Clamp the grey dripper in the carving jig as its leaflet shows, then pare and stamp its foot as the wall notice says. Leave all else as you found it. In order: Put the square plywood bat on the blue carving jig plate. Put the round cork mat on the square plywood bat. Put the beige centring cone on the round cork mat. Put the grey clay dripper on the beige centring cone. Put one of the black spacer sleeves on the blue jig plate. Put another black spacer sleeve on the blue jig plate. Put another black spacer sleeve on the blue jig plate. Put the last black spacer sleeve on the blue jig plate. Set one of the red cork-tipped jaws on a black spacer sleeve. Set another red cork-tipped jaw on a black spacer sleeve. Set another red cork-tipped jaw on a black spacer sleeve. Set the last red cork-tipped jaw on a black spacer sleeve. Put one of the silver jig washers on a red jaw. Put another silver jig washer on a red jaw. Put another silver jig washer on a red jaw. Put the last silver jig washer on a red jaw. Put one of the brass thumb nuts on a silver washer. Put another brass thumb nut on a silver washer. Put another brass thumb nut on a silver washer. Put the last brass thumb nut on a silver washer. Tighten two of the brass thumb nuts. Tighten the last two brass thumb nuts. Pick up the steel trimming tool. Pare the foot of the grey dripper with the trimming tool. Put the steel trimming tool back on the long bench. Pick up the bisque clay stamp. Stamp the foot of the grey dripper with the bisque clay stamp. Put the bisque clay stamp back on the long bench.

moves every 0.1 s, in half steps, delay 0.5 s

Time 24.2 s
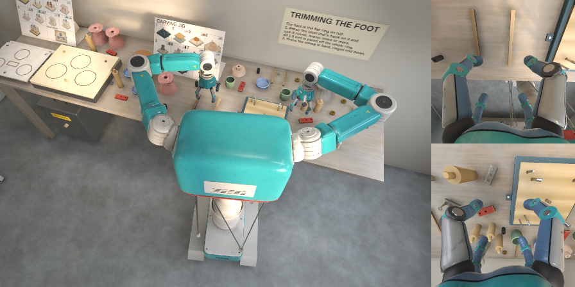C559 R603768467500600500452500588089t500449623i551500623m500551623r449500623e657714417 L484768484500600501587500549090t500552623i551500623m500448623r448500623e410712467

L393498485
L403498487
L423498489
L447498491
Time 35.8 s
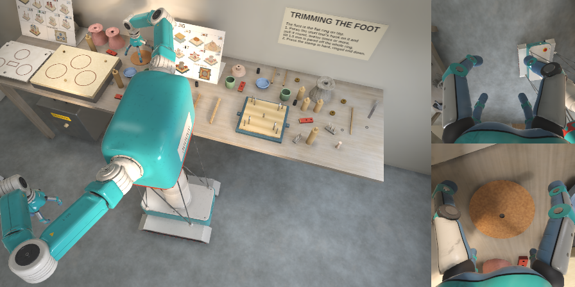C559 R381805602500600500402500478126t500413614i586500615m500587615r414500615e434721562 L333768338500600500459500591090t500552623i551500623m500448623r448500623e376706280

hold
hold
R502496498
hold
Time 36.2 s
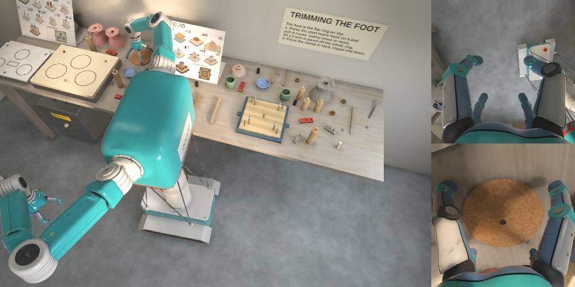C559 R381812603501600500402501478126t500413614i586500615m500587615r414500615e431726562 L333768338500600500459500591090t500552623i551500623m500448623r448500623e376706280

R502498500
hold
Rt500503502i495500503m500494504r505500503
Rt500511507i487500508m500486508r513500508
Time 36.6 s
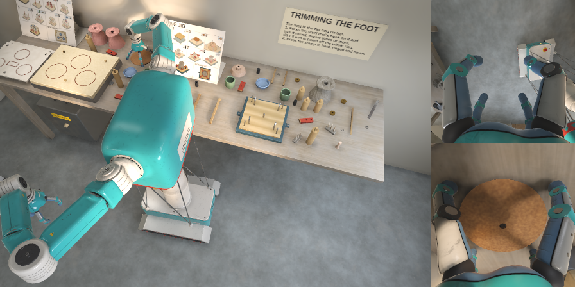C559 R381814603501600500402501478126t500413614i586500615m500587615r414500615e431727562 L333768338500600500459500591090t500552623i551500623m500448623r448500623e376706280

Rm500486508
Rt500510506i488500506m500487505r511500506
Rt500508504i494500503m500494503r506500503
Rt500507503i495500502m500496502r505500502
